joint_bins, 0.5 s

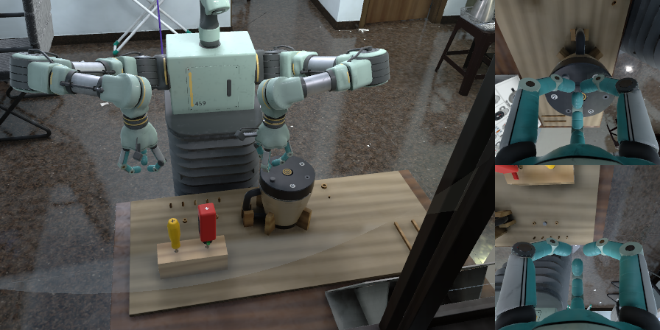R joints 124 47 -105 119 -100 107 -26, 404 -217 276, 0 0 -100, -49 -87 0, 21, tips 0 -19 132, 16 9 132, -16 9 132. L joints 116 35 -101 121 -100 99 -97, 396 130 242, 0 -1 -100, -86 -52 0, 10, tips 0 13 132, 11 -6 132, -11 -7 132. Torso joints 303. Base. Camera 1312 -103 1046, -75 14 -65, 16 99 3

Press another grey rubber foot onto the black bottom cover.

128 128 128 128 128 128 128 37 128 128 128 128 128 128 128 128 128 134 166 108 121 117 135 80 0 128 128 128 127 129 127 128 128 128 128 128 128 128
